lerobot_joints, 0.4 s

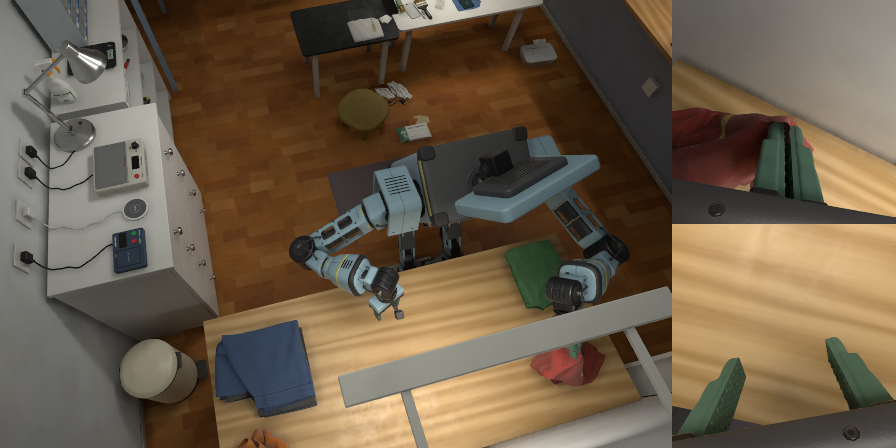R joints 38 67 0 142 79 -104 25, 350 -338 913, 16 8 -98, 43 -90 0, 69. L joints 114 19 -62 95 39 -106 72, 641 109 1101, 71 15 -69, 26 -97 5, 2. Torso joints 386. Base. Camera 705 -596 2414, -42 10 -90, 24 97 -1
{"right_j1.pos": 38.1, "right_j2.pos": 67.5, "right_j3.pos": 0.4, "right_j4.pos": 141.6, "right_j5.pos": 79.0, "right_j6.pos": -104.3, "right_j7.pos": 25.3, "right_grip.pos": 62, "left_j1.pos": 114.4, "left_j2.pos": 19.0, "left_j3.pos": -62.4, "left_j4.pos": 95.1, "left_j5.pos": 39.3, "left_j6.pos": -105.5, "left_j7.pos": 72.3, "left_grip.pos": 2, "t1.pos": 386.1, "forward.pos": 0.0, "left.pos": 0.0, "turn_left.pos": 0.0}

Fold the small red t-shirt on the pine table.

{"right_j1.pos": 38.0, "right_j2.pos": 67.5, "right_j3.pos": 0.3, "right_j4.pos": 141.6, "right_j5.pos": 78.8, "right_j6.pos": -104.2, "right_j7.pos": 25.3, "right_grip.pos": 62, "left_j1.pos": 119.5, "left_j2.pos": 19.5, "left_j3.pos": -59.9, "left_j4.pos": 99.0, "left_j5.pos": 44.1, "left_j6.pos": -100.9, "left_j7.pos": 62.4, "left_grip.pos": 0, "t1.pos": 386.6, "forward.pos": 0.1, "left.pos": -0.1, "turn_left.pos": 0.0}
